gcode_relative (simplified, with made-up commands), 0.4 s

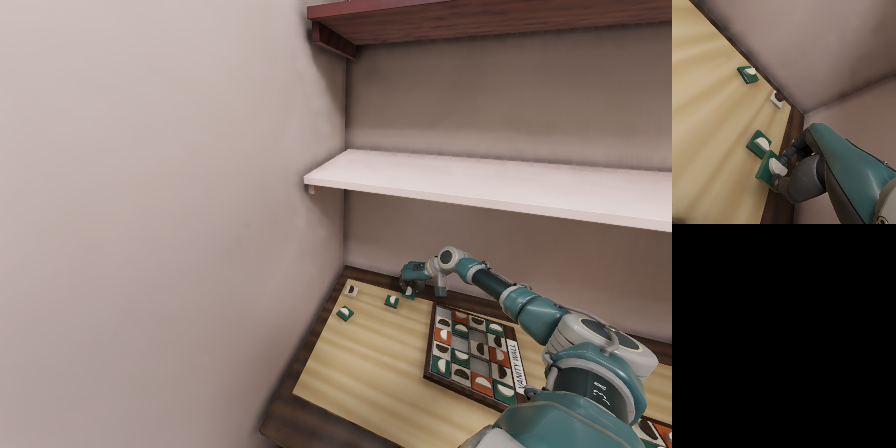R 439 -621 89, 11 -20 -97, 90 43 1, 5, tips 15 31 124, 16 59 125, 7 44 65, -10 41 58, -22 40 53. Base. Camera 125 -61 692, 70 -52 -49, -60 -80 0

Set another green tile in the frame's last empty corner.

G91 G1 X-84.1 Y-41.5 Z-2.7 A-0.6 B0.1 C1.4 S0.0
M100 (middle) 0.0 1.1 -0.7
M100 (ring) 0.1 0.8 -1.9
M100 (little) -0.1 0.2 -1.1
M100 (base) 0.0 0.0 0.1
